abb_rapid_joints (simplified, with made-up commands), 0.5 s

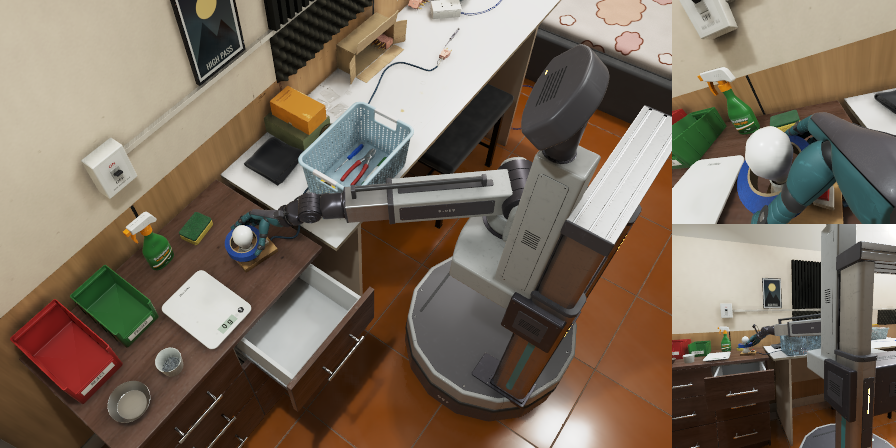R joints -38 85 100 -5 -25 74, 643 504 839, 15 80 -59, 98 -21 -4, 93, tips 15 -15 120, 22 105 119, 4 104 123, -13 100 119, -28 96 101. Torso joints 497. Camera -231 1072 2332, 38 -42 -82, -79 -61 -5
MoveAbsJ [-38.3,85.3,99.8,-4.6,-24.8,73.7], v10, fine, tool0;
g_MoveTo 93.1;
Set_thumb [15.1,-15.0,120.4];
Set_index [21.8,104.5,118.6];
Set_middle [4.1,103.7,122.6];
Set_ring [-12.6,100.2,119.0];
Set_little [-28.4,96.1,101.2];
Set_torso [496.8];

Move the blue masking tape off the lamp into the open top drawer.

MoveAbsJ [-33.6,92.7,110.1,24.6,-34.4,41.2], v300, fine, tool0;
g_MoveTo 89.5;
Set_thumb [11.5,0.0,121.5];
Set_index [21.2,88.7,122.6];
Set_middle [3.9,92.1,123.7];
Set_ring [-11.8,95.1,119.8];
Set_little [-28.4,96.8,101.1];
